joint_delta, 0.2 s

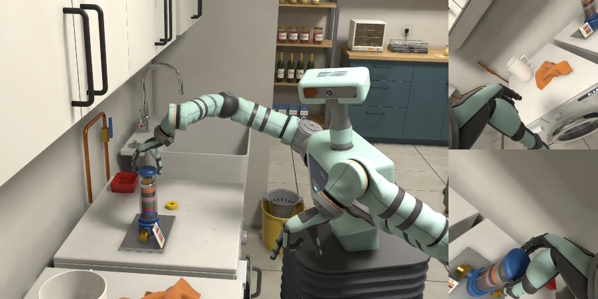R joints 113 48 -80 80 106 -105 113, 636 -124 227, 0 1 -100, 92 -40 -1, 64, tips 12 1 104, 20 77 105, 5 78 105. L joints -42 85 87 121 131 -102 52, 337 449 267, 0 0 -100, -100 0 0, 61, tips 13 10 103, 13 -89 104, 5 -37 63. Torso joints 196. Base. Camera 642 1286 832, -16 -92 -36, -99 16 2

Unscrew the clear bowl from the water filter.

R570408390379647353787495t500504500i500497500m500497500 L500500500500500500500499t500500500i500500500m500500500 B500500500
